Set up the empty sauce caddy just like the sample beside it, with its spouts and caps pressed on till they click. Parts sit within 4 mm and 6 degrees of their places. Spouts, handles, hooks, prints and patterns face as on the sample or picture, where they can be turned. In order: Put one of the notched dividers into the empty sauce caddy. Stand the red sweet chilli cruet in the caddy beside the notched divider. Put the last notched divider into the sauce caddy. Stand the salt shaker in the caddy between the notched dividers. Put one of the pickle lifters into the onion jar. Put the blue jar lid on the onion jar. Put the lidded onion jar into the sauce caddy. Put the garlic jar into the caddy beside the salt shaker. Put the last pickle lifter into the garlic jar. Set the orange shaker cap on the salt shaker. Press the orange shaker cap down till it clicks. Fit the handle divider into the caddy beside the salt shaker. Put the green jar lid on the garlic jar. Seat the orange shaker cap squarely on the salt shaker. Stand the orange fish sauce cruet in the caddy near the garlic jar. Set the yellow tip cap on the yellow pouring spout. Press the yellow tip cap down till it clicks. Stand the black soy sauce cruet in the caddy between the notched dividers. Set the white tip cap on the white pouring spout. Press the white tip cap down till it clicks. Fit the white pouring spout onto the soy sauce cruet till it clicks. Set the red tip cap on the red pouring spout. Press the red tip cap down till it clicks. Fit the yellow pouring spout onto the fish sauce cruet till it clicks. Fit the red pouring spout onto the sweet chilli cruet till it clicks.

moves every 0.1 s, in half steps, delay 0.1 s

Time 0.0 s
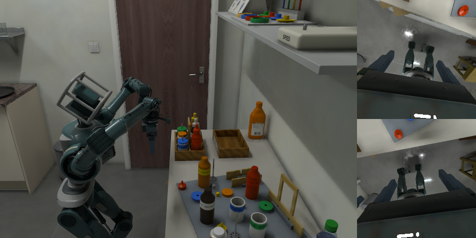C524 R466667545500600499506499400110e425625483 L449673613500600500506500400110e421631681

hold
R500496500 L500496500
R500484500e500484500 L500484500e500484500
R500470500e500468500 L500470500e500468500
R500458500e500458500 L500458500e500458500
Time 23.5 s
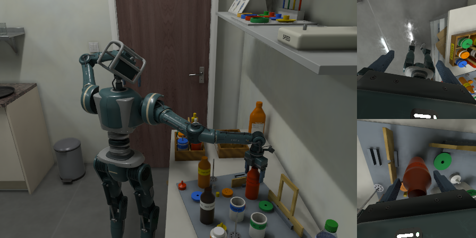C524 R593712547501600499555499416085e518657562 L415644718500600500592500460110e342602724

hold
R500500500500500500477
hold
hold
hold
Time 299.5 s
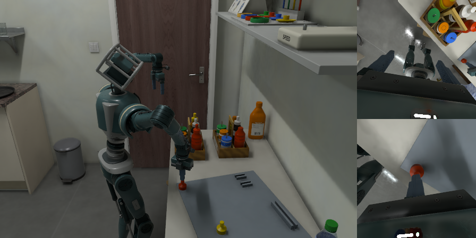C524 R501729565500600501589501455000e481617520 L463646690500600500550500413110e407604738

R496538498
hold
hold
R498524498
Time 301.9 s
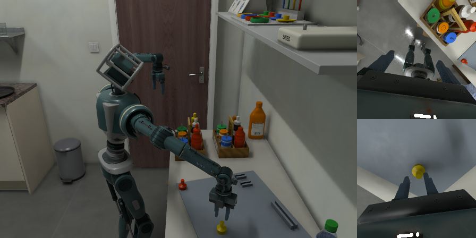C524 R544727490499600500589501454036e480637512 L463646690500600500550500413110e407604738

hold
hold
hold
hold
hold
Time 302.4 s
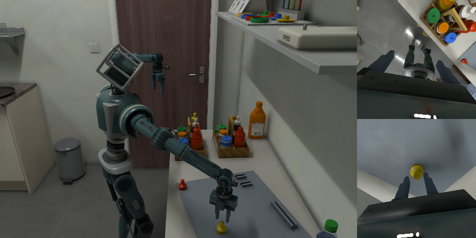C524 R544728489500600499589500454036e481639512 L463646690500600500550500413110e407604738

hold
R502506496
R502516494502500500500
R500526496
R500532498
R500530500
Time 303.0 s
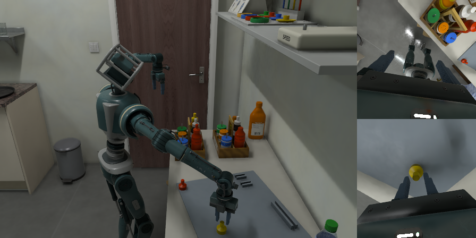C524 R544731488500600500589500454036e482641513 L463646690500600500550500413110e407604738

R500526500
R500518500
R500512500
hold
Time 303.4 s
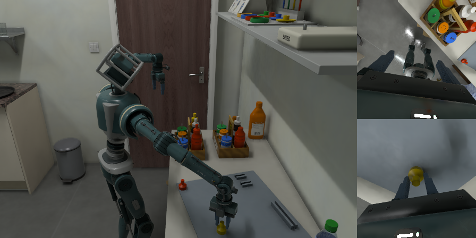C524 R544737488500600500589500454036e483645513 L463646690500600500550500413110e407604738

hold
R500500500500500500464
hold
hold
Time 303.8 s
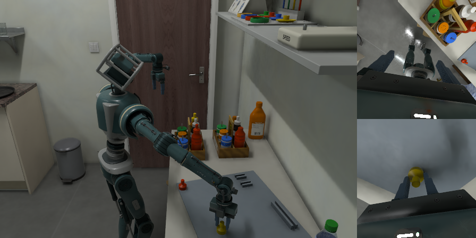C524 R544737488500600500589500454030e483645513 L463646690500600500550500413110e407604738

hold
hold
hold
R500498500
R500490500
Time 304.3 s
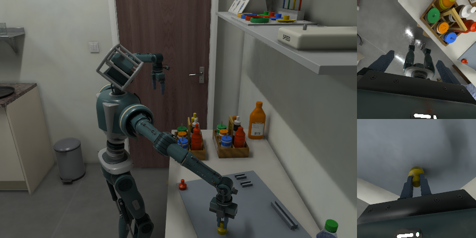C524 R544737488500600500589500454018e483645513 L463646690500600500550500413110e407604738

R500476500
R500452500
R500430500
R498414500
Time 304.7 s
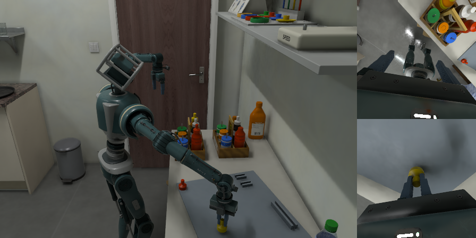C524 R544730488500600500589500454018e481639512 L463646690500600500550500413110e407604738

R498406502
R498408502
R498418500
R500442500
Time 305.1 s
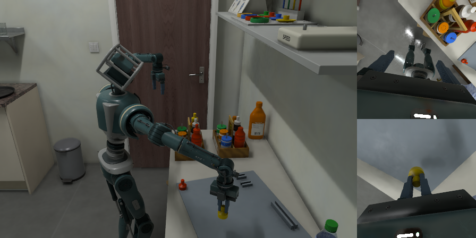C524 R544713488500600500589500454018e477632512 L463646690500600500550500413110e407604738

R500464500
R500484500
hold
hold
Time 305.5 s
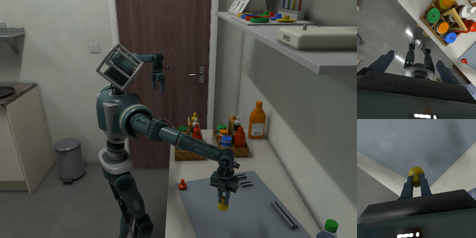C524 R544704488500600500589500454018e475629512 L463646690500600500550500413110e407604738

hold
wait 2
R500500500 B504505501
B510513503
B516521505
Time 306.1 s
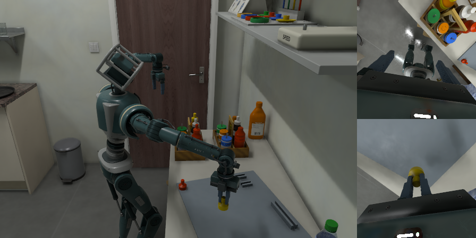C524 R545704489500600501589501454018e476629513 L463646691500600500550500413110e407604739

B520527506
B523529506
B523529506
B519525505
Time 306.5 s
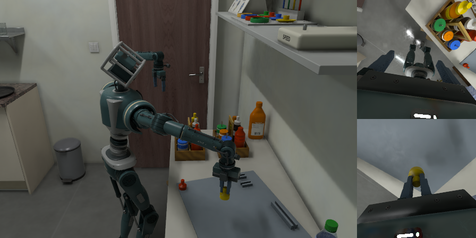C524 R549704507500600500590500456018e479629527 L464646707500600500551500414110e407604752

B514518503
B507509502
hold
hold
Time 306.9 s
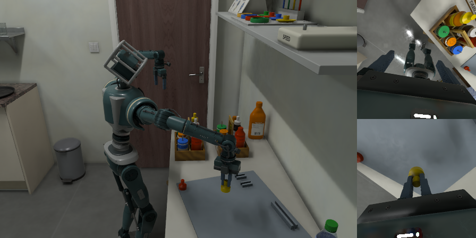C524 R551703517500600500590500457018e482629539 L464646716500600500552500415110e407604763

B500500500
B501502500
B502503500
B503503501
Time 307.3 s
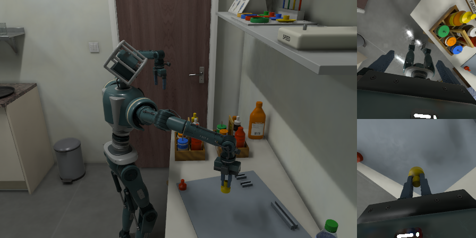C524 R551704517500600500590500457018e482629539 L464646716500600500552500415110e407604763

B503503501
B503503501
B503504500
B503505501
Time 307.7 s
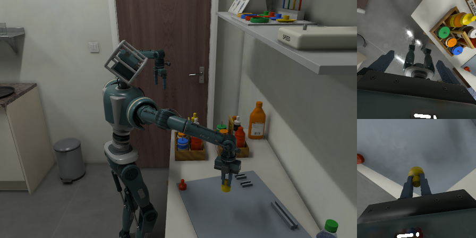C524 R552704519500600500590500457018e482629541 L464646718500600500552500415110e407604765

B504505501
B504505501
B504505501
B505506501
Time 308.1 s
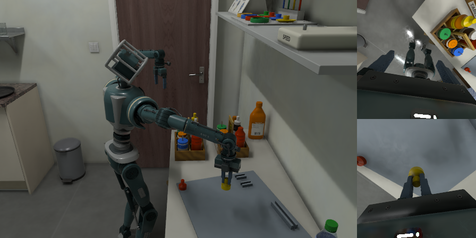C524 R553704522500600500590500457018e483629544 L464646721500600500553500415110e407604768

B505507501
B505507502
B505507502
B506507502
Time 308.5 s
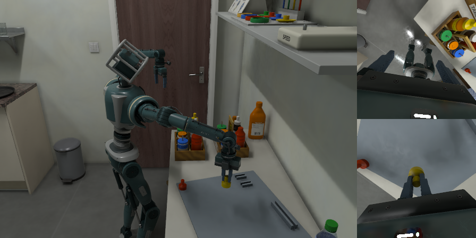C524 R553704527500600500591500458018e484629548 L464646725500600500553500415110e407604772

B506507501
B506508501
B506508502
B507508502
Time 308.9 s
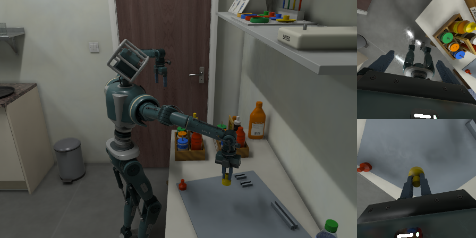C524 R555704532500600500591500458018e485629553 L464646729500600500553500416110e407604776

B507508502
B507509502
B506509502
B506509502
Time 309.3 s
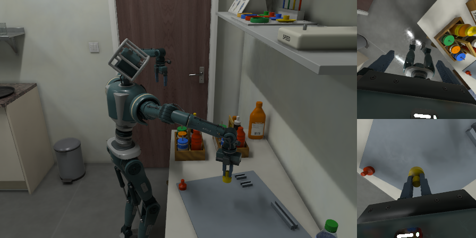C524 R556704537500600500591500459018e486629558 L465646735500600500554500416110e407604780

B507509502
B507509502
B507508501
B507508501
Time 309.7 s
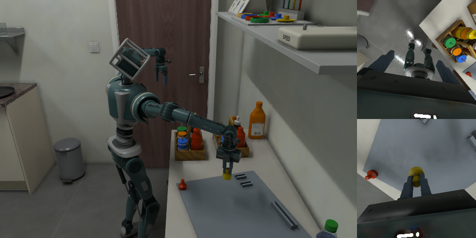C524 R557704542500600500591500459018e486629562 L465646739500600500554500416110e406604784

B507509502
B507509502
B506508502
B506508502
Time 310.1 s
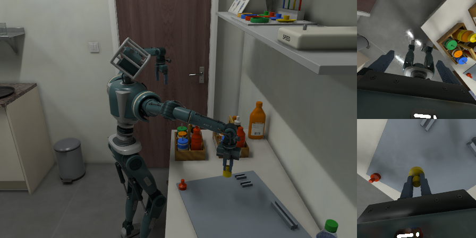C524 R558704548500600500591500459018e488629568 L465646745500600500555500416110e406604790

B506508502
B506508501
B506508501
B506507502
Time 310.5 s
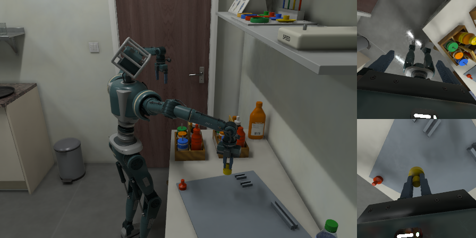C524 R559704553500600500592500460018e488629572 L465646749500600500555500417110e406604793

B506507502
B505507501
B505506501
B504506501
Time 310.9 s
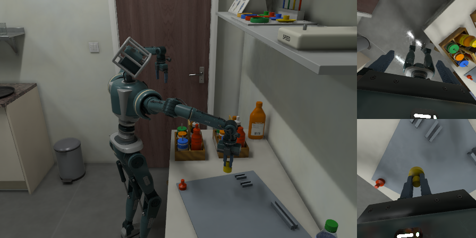C524 R560704558500600500592500460018e489629577 L464646753500600500556500417110e406604798

B504506501
B504505501
B504504501
B504504501
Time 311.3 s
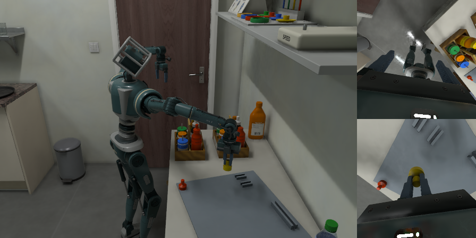C524 R560704561500600500592500461018e490629580 L464646756500600500556500417110e406604801

B503504501
B502504501
B502503501
B502502501
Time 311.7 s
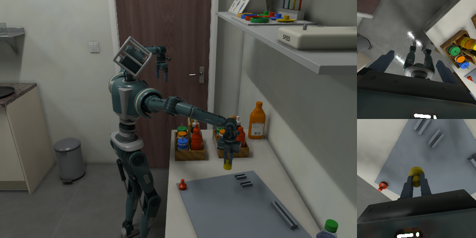C524 R561704563500600500592500461018e490629582 L464646758500600500556500417110e405604802

B502502500
hold
hold
hold
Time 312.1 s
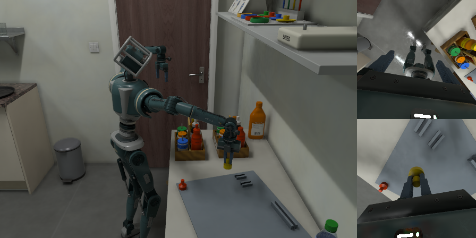C524 R561704564500600500592500461018e490629583 L465646759500600500556500417110e405604803

B501501501
hold
B502502500
B502503500
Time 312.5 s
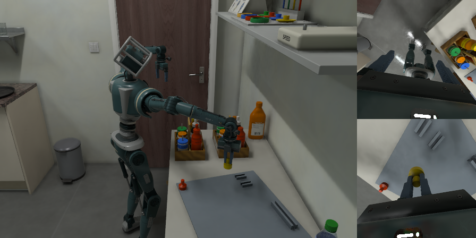C524 R561704565500600500592500461018e491629583 L464646759500600500556500417110e405604804

B503504501
B503504501
B504505501
B504506501
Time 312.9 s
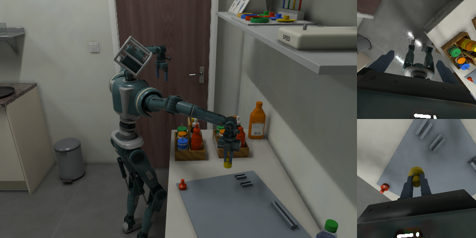C524 R561704567500600500592500461018e491629585 L464646762500600500556500417110e405604805

B505507501
B505507502
B506507502
B506507502
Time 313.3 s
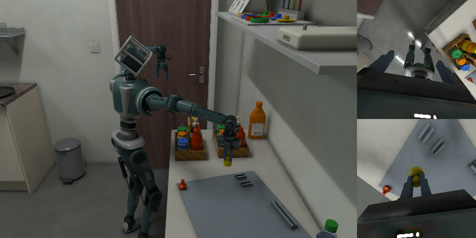C524 R562704572500600500592500462018e492629590 L464646766500600500557500418110e405604810

B506508501
B507509502
B507509502
B507508502
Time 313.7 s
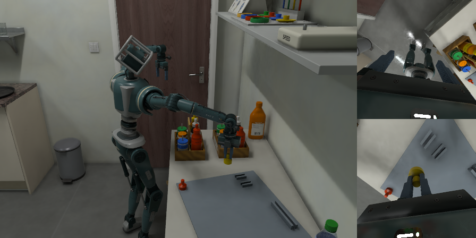C524 R563704577500600500593500462018e492629594 L464646770500600500557500418110e405604813

B506508501
B506508501
B506508502
B506508502
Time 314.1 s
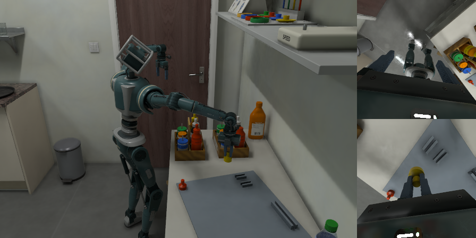C524 R564704582500600500593500462018e493629599 L464646775500600500558500418110e404604818

B506508502
B506507501
B505506501
B504506501
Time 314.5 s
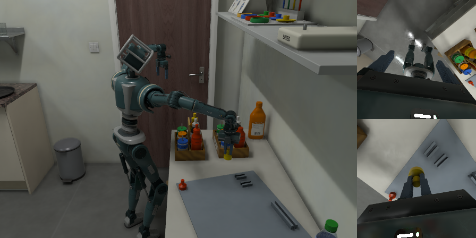C524 R565704587500600500593500463018e494629604 L464646780500600500558500419110e404604823

B504505501
B504505501
B503504501
B502503501
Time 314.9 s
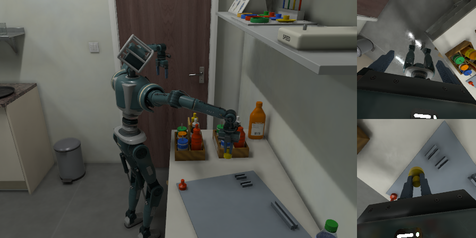C524 R565704590500600500593500463018e494629607 L464646783500600500558500419110e403604825

B502502501
hold
hold
hold
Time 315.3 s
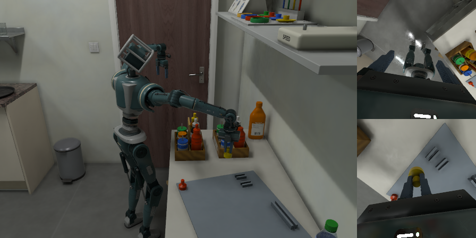C524 R565704591500600500593500463018e494629608 L464646783500600500558500419110e403604826

B499499500
B495495499
B493491498
hold
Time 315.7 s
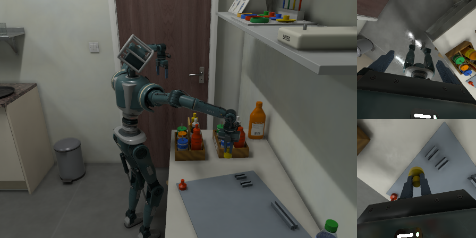C524 R565703588500600500593500463018e494629605 L464646781500600500558500419110e403604823

hold
hold
hold
hold
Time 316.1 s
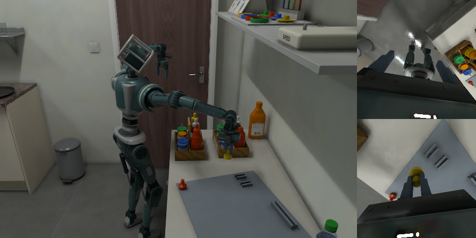C524 R565703588500600500593500463018e494629605 L464646780500600500558500419110e404604823

hold
hold
hold
hold
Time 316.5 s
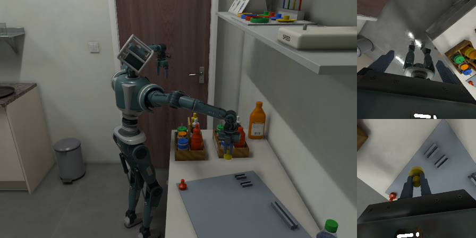C524 R565704588500600500593500463018e494629605 L464646780500600500558500419110e404604823

hold
hold
hold
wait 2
R500496500
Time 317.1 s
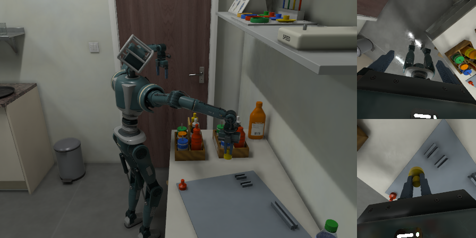C524 R565704588500600500593500463018e494629605 L464646780500600500558500419110e404604823

R500492500
R500492500
hold
hold
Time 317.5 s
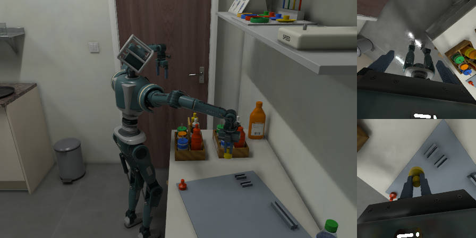C524 R565702588500600500593500463018e494628605 L464646780500600500558500419110e404604823

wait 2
B501501500
hold
B502503500
B502504501
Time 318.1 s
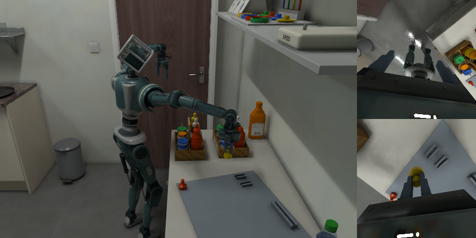C524 R565703588500600500593500463018e494628606 L464646781500600500558500419110e404604824

B503505501
B503505501
B503505501
B504506501
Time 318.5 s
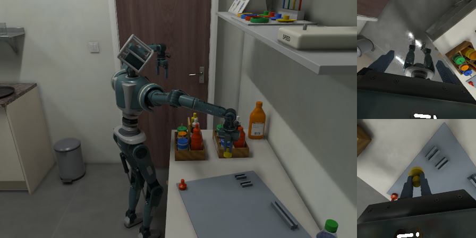C524 R565702591500600500593500463018e494628608 L463646783500600500558500419110e403604826

B505507501
B505508501
B505508501
B505508501
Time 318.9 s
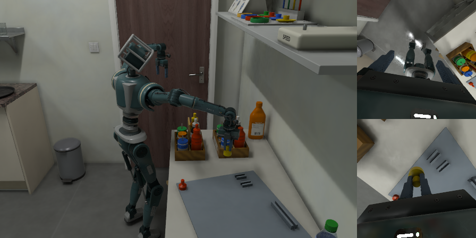C524 R565702596500600500593500464018e494628612 L463646788500600500559500419110e402604830

B505509501
B506509501
B506509502
B506509502
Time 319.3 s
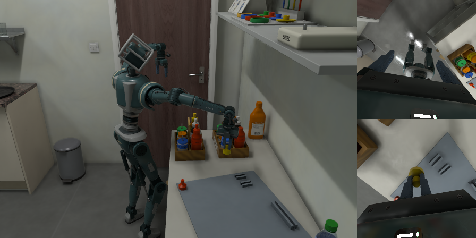C524 R565702601500600500593500464018e494628617 L462646792500600500559500419110e402604834

B506509501
B506509501
B505509501
B505508501
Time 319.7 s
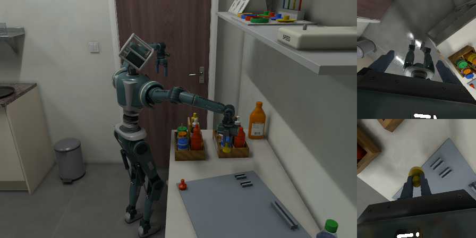C524 R566703606500600500593500464018e494628622 L462646797500600500559500419110e401604839

B505508501
B505508502
B504507501
B504506501
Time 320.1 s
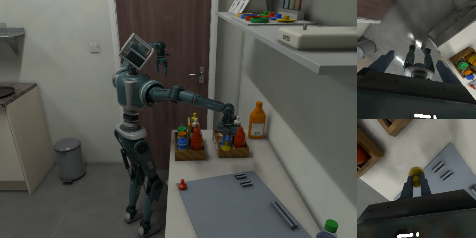C524 R566702610500600500594500465018e494628626 L461646801500600500560500420110e400604843

B504505501
B503505501
B502504500
B502503500
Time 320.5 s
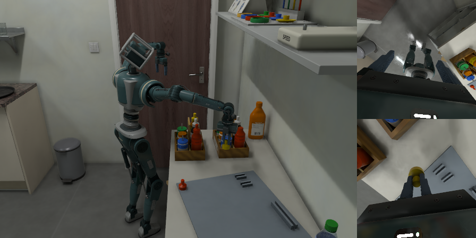C524 R566702613500600500594500465018e494628629 L461646804500600500560500420110e400604845

B502502500
hold
B500501501
B503505501
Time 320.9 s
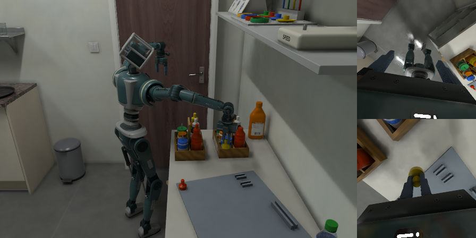C524 R566703614499600500594500465018e494628630 L461646804500600500560500420110e400604846

B507512502
B510515502
B508513502
hold
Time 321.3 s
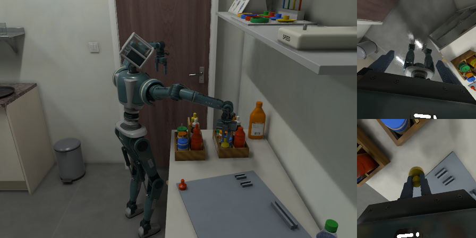C524 R566702622500600500594500466018e494628636 L460647812500600500560500420110e399604852

hold
hold
hold
hold
